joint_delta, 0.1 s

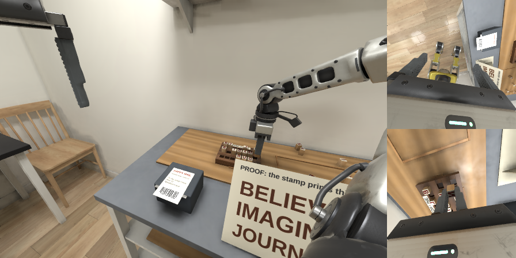R joints 5 130 -32 102 -52 64 143, 304 -522 99, -1 0 -100, -45 89 0, 17. L joints 128 10 -76 77 -55 115 -100, 341 5 356, 0 0 -100, 0 -100 0, 110. Torso joints 311. Base. Camera 112 -57 396, 71 -56 -43, -62 -78 0

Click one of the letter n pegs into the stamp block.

R381489640470505504545492 B500500500
